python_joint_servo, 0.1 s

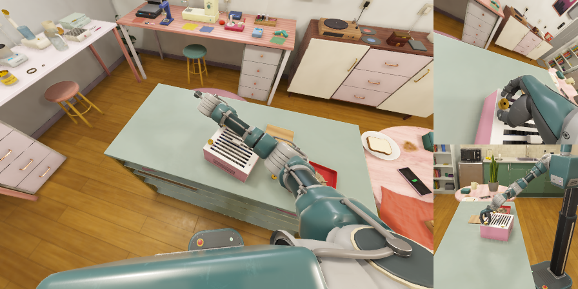R joints 46 14 -54 77 6 -101 94, 620 -91 134, 1 1 -100, 58 -82 -1, 30, tips 15 24 124, 24 69 125, 6 68 125, -10 43 59, -22 41 54. Torso joints 831. Base. Head -5 58. Camera 124 -7 738, 53 -4 -85, -9 -100 0
arm.servo_j([0.799, 0.248, -0.941, 1.335, 0.107, -1.755, 1.647])
arm.gripper.move(0.030)
arm.move_thumb(0.015, 0.024, 0.124)
arm.move_index(0.024, 0.069, 0.125)
arm.move_middle(0.006, 0.068, 0.125)
arm.move_ring(-0.010, 0.043, 0.059)
arm.move_little(-0.022, 0.041, 0.054)
torso.move(0.831)
base.move(0.000, 0.000, 0.000)
head.move(-0.086, 1.012)

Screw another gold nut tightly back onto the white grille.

arm.servo_j([0.778, 0.375, -0.980, 1.477, 0.186, -1.552, 1.375])
arm.move_middle(0.007, 0.070, 0.125)
arm.move_ring(-0.010, 0.042, 0.062)
arm.move_little(-0.022, 0.040, 0.057)
head.move(-0.084, 1.009)
